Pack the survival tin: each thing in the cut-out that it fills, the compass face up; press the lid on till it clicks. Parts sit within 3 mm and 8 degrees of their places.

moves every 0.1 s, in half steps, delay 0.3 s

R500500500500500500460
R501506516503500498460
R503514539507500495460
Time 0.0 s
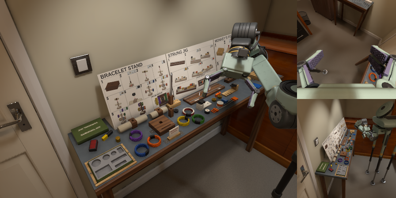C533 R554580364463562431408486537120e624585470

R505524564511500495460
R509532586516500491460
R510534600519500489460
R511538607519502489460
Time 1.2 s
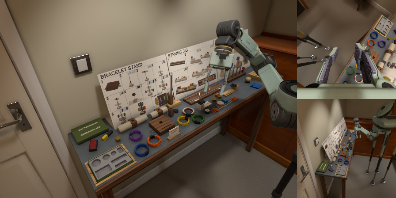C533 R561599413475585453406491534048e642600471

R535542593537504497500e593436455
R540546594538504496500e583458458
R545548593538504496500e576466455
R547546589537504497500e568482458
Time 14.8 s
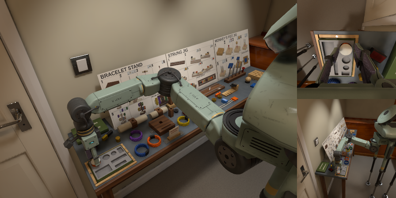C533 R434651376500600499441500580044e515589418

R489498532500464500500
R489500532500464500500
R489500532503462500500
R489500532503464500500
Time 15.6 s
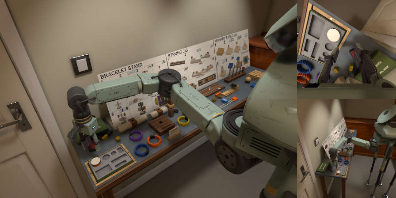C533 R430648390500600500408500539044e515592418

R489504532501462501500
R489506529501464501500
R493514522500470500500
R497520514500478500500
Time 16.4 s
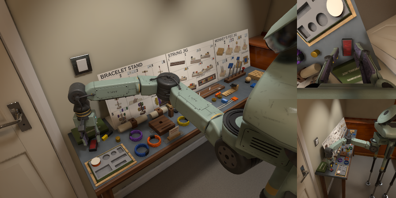C533 R426651401500600499401500489044e514596419

R499510499
R497520500
R497522500501500501500
R500516500
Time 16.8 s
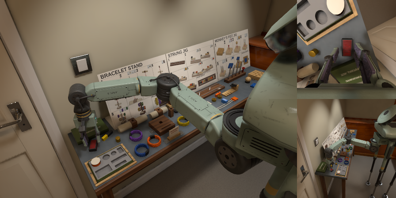C533 R425652402500600499401500487044e514596419

R500508500
hold
hold
R500500500500500500484
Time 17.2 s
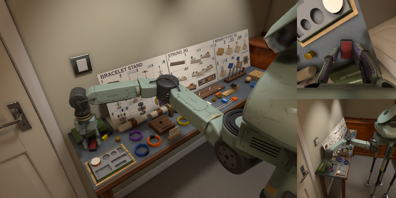C533 R425656402500600500401500487044e514598419

hold
R500502500
hold
hold
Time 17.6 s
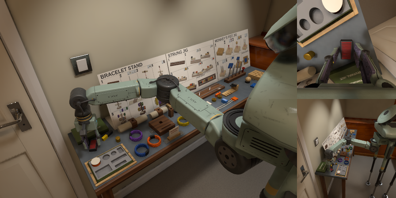C533 R425656402500600500401500487042e514598419

hold
hold
R500502500500500500490
hold
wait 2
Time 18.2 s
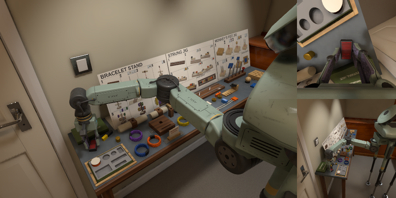C533 R425656402500600500401500487035e514598419

hold
R500476500
R501452499500502500500
R506446489500514500500
R514460477500528500500
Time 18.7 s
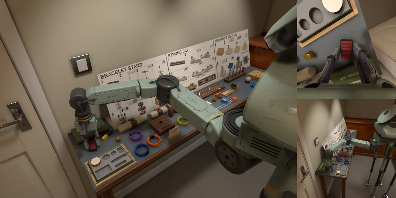C533 R425656402500600500401500487035e514598419

R519476467500534500500
R523486460499536499500
R523494457499536499500
R523498457500536500500
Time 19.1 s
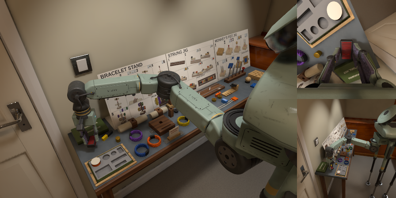C533 R426647399499600500400499498035e515593418

R526500457500534500500
R525500456499534499500
R525498456499536499500
R525500456499536499500
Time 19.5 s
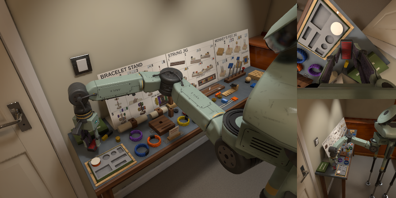C533 R431645390499600501403499525035e517590419

R526500457500534500500
R525500456500534500500
R523500457499536499500
R523504457499536499500
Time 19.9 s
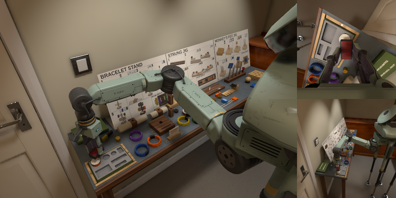C533 R437645380500600500413500550035e518588419

R523512460500534500500
R520518466499532501500
R512526478497522500500
R505530493
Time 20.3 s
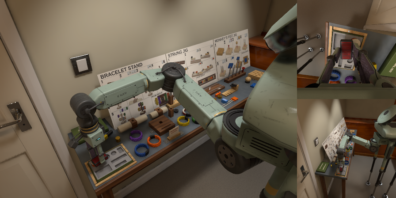C533 R442645371500600500430500571035e519585418

R501520499
R500506500500500500500
hold
hold
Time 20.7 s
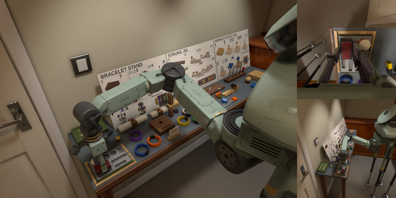C533 R445651366500600500442500582035e518585419

R500502500
R500504500
R500510500
R500512500
R500508500
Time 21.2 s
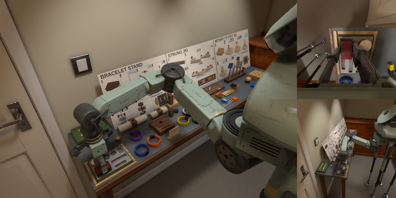C533 R445651366500600500442501582035e518586419

hold
hold
R500506500
R500512500501500501510
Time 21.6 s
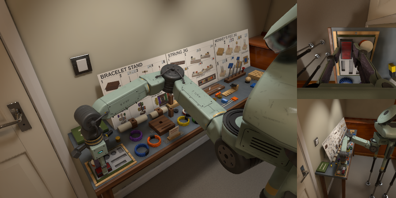C533 R445653366500600500442501582035e518587419

R500510500500500500507
R500502500500500500500
hold
hold
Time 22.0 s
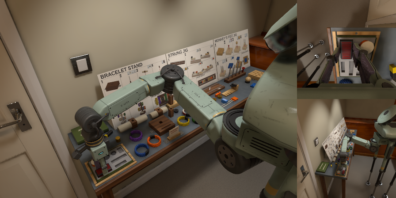C533 R445655366500600500442500582042e518587419

hold
R501478504
R502458517500502500491
R509462551500508500500
R515482584500514500500
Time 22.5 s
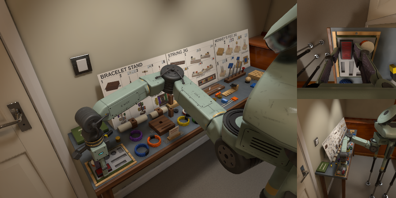C533 R445655366500600500442500582042e518587419

R518494600500518500500
R518500603500518500500
R518500603500518500500
R518502603501516499500
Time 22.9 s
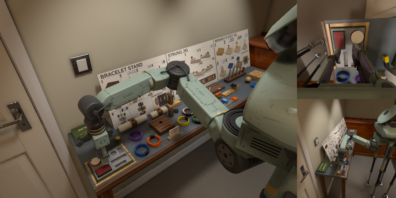C533 R447648376500600500447500585033e525584422

R517504593501514499500
R515506576500512500500
R509514549500510500500
R503520524
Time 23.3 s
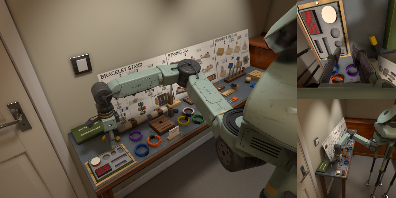C533 R451648398500600500458500591033e537585427

R500516508
hold
hold
hold
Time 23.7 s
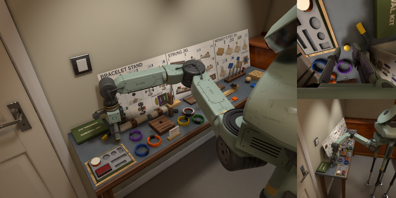C533 R453651410500600500465500594033e542587429

R500510500
R501520499500502500500
R500522497
R500516500
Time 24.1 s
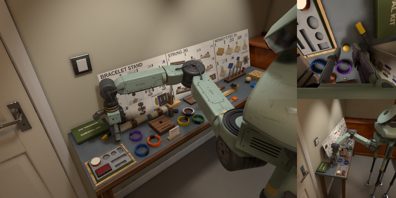C533 R453652410500600500465500594033e542588429

R500508500
R500504500
hold
R500500500500500500482
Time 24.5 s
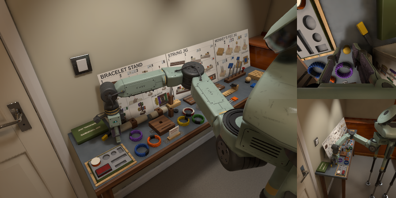C533 R453656410500600500466500594033e541590429

hold
hold
hold
hold
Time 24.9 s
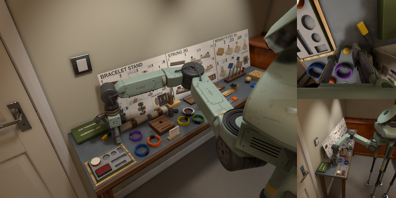C533 R453656410500600500466500594029e541590429

hold
R500500500500500500492
hold
hold
hold
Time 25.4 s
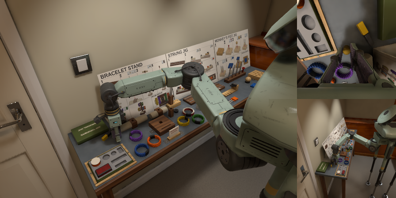C533 R453656410500600500466500594021e541590429

hold
R500480500
R499458496
R498446474
R497450449e486480491
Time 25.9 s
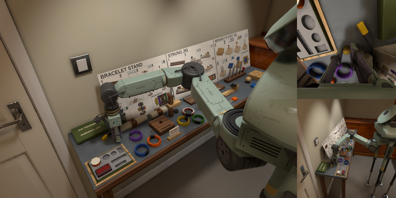C533 R453656410500600500466500594021e541590429

R495470429
R495494418
R495512429
R495524445
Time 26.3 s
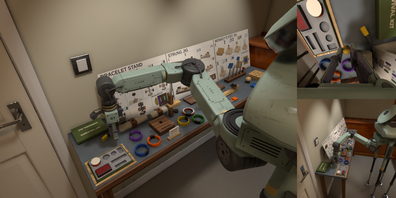C533 R453645402500600500466500594021e540585428

R497528470
R499528490
R501518499
hold
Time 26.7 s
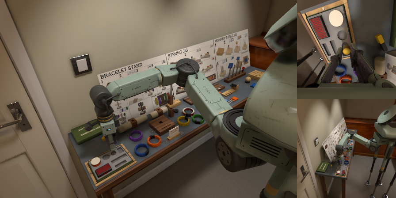C533 R451648388500600500466500594021e534584426

hold
hold
R499502501
R500504500
R500508500
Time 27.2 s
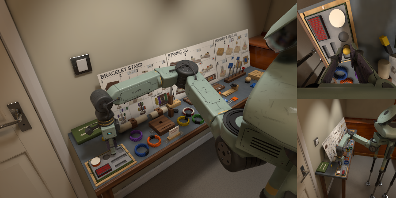C533 R452651388500600500466500594021e534586426

R500512500
R500510500
hold
hold
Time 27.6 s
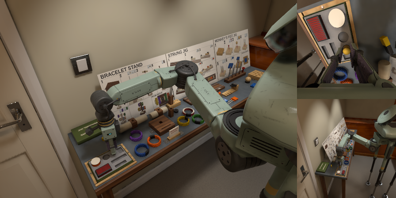C533 R451653388500600500466500594021e533587426

hold
R500506500
R500510500500500500510
R500508500500500500508
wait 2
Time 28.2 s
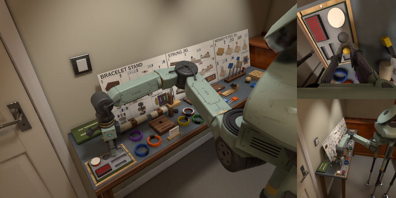C533 R452654388500600500466500594021e533587426

hold
hold
R500478500501500501500
R500454500503502506511
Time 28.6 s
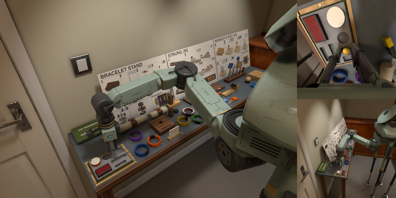C533 R452655388500600500466500594029e533588426

R504428504505510514500
R509418510507516523500
R528430528510518526500e574492516
R549450545511520527500e594514523
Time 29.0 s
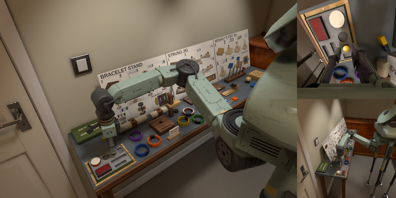C533 R452646388495600502469496595035e537583426

R561472558513520526500
R568488563514520525500
R569496561514520525500
R572500564516520523500
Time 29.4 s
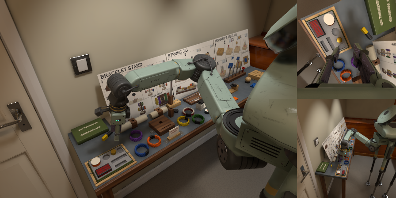C533 R459634395477597512483484597040e551581428

R578500564516520518500
R582500563512522510500
R588500566506524500500
R588500564499524493500
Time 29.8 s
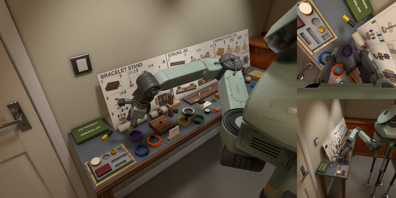C533 R475634409463589527501472596040e577583428

R592502562496524490500
R592502559498524491500
R592500557499524493500
R594500555500524494500
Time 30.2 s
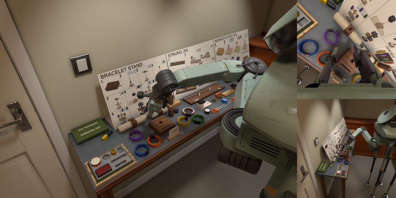C533 R494633423469588536518469593040e599585422

R594500552502522496500
R598500551503524497500
R598500548506524497500e565502438
R597500547506524497500e555494436
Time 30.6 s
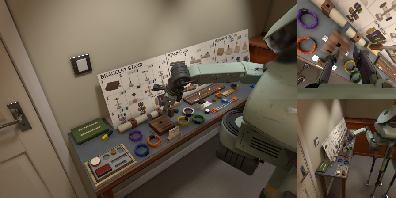C533 R515634435479589540533468589040e616587413

R597500544497524494500e548500446
R601502543488524492500
R593502537480520493500
R589502532473520495500
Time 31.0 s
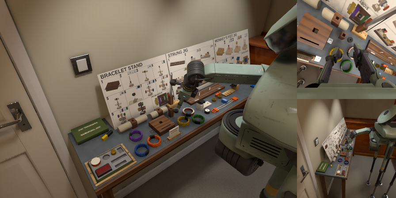C533 R536634446488588545548465581040e630588399

R589502532471520494500
R585508531470520497500
R582524528469520499500
R568542522470520500500
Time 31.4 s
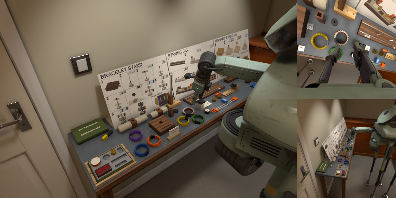C533 R557634453497595531559476577040e636590391

R542560513474518502500
R517566506479514500500
R503556500489508499500
R500540500494504500500
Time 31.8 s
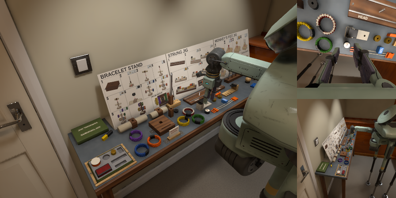C533 R574641459500600508570494571040e637592391

R499520499
hold
hold
hold
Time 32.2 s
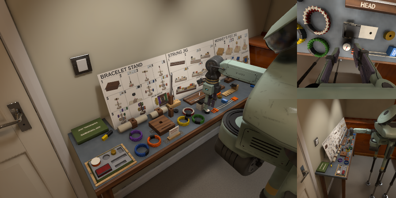C533 R574651459500600500574500567040e637597393

R500510503
R498520504
R497522503
R499518501
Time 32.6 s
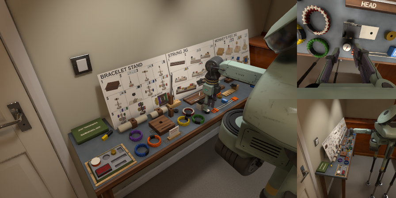C533 R574652459500600500574500567040e637597394

R500510500
hold
hold
R500500500500500500482
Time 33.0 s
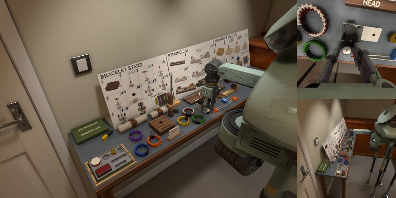C533 R574656459500600500574500567040e637599394

hold
R500502500
hold
hold
hold
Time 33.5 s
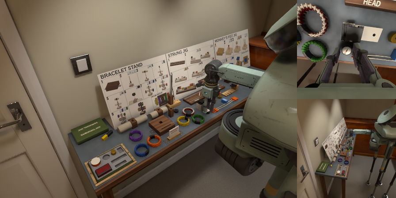C533 R574657459500600500574500567030e637600394

hold
R500500500500500500492
hold
hold
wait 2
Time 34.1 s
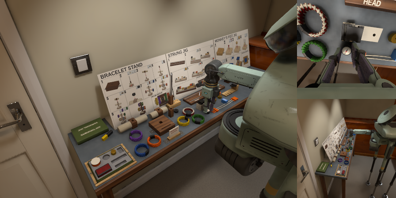C533 R574657459500600500574500567028e637600394

R500476500
R500448500504498499500
R497426500514490498500
R489420497521482497500
R466430490526480498500
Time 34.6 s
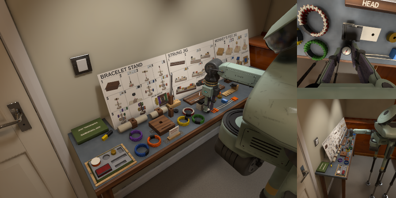C533 R574653459500600500574500567028e637599394

R443446482527480497500
R425466474528478498500
R419482471528478501500
R416494471528478504500e494504511
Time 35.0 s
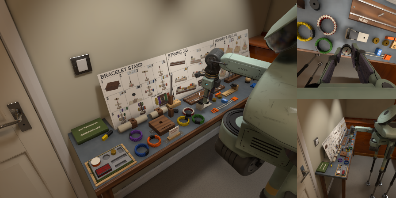C533 R569637458501598517565486575028e637591390

R414498468528476504500e489506518
R407500463522476504500e482504530
R401498460515474505500e470498541
R399500454504472504500
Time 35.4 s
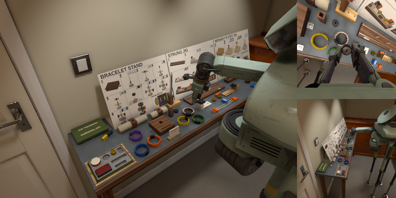C533 R551634452496592538552469580028e636588392

R403500453497472503500
R400500450493472501500
R399500449496474501500
R405502449499474501500
